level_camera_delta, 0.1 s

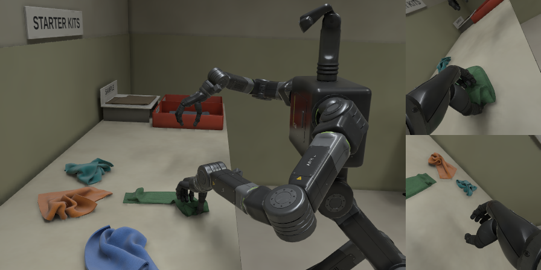R -46 400 1481, -9 100 -1, -99 -9 -15, 40, tips 15 19 124, 21 74 125, 4 74 125, -13 75 122, -28 77 109. L -10 579 1110, -10 97 20, 44 23 -87, 52, tips 15 -10 123, 21 -77 126, 4 -77 125, -12 -78 122, -27 -80 109. Base. Camera 602, 1 29 96, 100 -4 0

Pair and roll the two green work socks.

R500500500500500500501t500500500i500501500m500500500l500500500 L497499505496500499505t500504500i500499500m500500500r500500500l500500500 B500500500
